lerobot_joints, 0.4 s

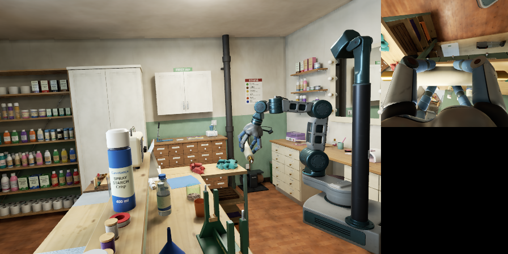R joints 14 -64 -14 105 29 67 -79, 501 163 288, 35 13 -93, -19 98 6, 62, tips 0 -40 157, 40 0 157, 0 41 157, -41 0 157. Torso joints 587. Base. Camera -397 1114 564, 84 -53 -10, -54 -84 -6
{"j1.pos": 13.9, "j2.pos": -64.0, "j3.pos": -13.7, "j4.pos": 105.1, "j5.pos": 28.7, "j6.pos": 66.9, "j7.pos": -78.6, "grip.pos": 39, "thumb_x.pos": 0.0, "thumb_y.pos": -40.5, "thumb_z.pos": 156.9, "index_x.pos": 40.4, "index_y.pos": 0.0, "index_z.pos": 156.7, "middle_x.pos": 0.0, "middle_y.pos": 40.9, "middle_z.pos": 156.9, "ring_x.pos": -40.8, "ring_y.pos": 0.0, "ring_z.pos": 156.7, "t1.pos": 586.9, "forward.pos": 0.0, "left.pos": 0.0, "turn_left.pos": 0.0}

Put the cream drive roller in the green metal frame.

{"j1.pos": 14.2, "j2.pos": -63.8, "j3.pos": -13.7, "j4.pos": 104.8, "j5.pos": 28.2, "j6.pos": 67.2, "j7.pos": -78.7, "grip.pos": 30, "thumb_x.pos": 0.0, "thumb_y.pos": -23.4, "thumb_z.pos": 151.8, "index_x.pos": 12.4, "index_y.pos": 1.0, "index_z.pos": 145.7, "middle_x.pos": -3.0, "middle_y.pos": 11.0, "middle_z.pos": 144.9, "ring_x.pos": -9.8, "ring_y.pos": 1.0, "ring_z.pos": 144.2, "t1.pos": 587.1, "forward.pos": -19.5, "left.pos": -0.4, "turn_left.pos": 2.0}
